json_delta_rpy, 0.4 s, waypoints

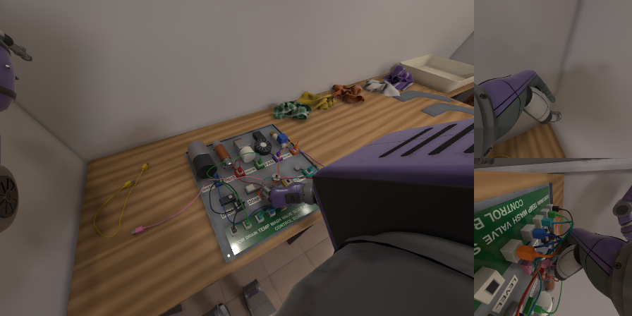R 294 -258 907, 82 1 -57, 1 100 3, 3, tips 15 34 124, 16 59 125, 7 44 66, -10 41 60. L 701 226 1284, 66 -16 -73, -24 -97 0, 13, tips 15 -27 125, 15 -66 125, 6 -43 74, -10 -40 66. Base. Head -28 50. Camera 96 -36 1410, 57 -30 -76, -47 -88 0

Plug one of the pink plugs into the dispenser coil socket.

{"right": {"position": {"x": 0.0, "y": -14.0, "z": -1.1}, "rotation": {"roll": 0.0, "pitch": 0.1, "yaw": 0.0}, "grip": 0.00, "thumb": {"thumb_x": 0.8, "thumb_y": 4.8, "thumb_z": -1.3}, "index": {"index_x": 0.6, "index_y": -5.0, "index_z": -1.7}, "middle": {"middle_x": 0.0, "middle_y": 0.0, "middle_z": 0.2}, "ring": {"ring_x": 0.0, "ring_y": 0.4, "ring_z": -0.4}}, "left": {"position": {"x": 0.5, "y": -0.3, "z": -0.3}, "grip": 0.14, "thumb": {"thumb_x": 0.1, "thumb_y": 0.3, "thumb_z": -0.1}, "index": {"index_x": -0.1, "index_y": 0.1, "index_z": 0.1}, "middle": {"middle_x": 0.0, "middle_y": 0.0, "middle_z": -0.4}, "ring": {"ring_x": 0.0, "ring_y": -0.1, "ring_z": -0.1}}}
